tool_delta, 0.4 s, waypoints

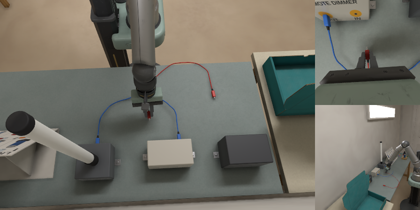R -38 811 296, 3 95 -31, -99 0 -10, 12. Base. Camera 857, 0 93 38, 100 0 0

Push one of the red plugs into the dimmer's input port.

R566484518498501504488 B500500500
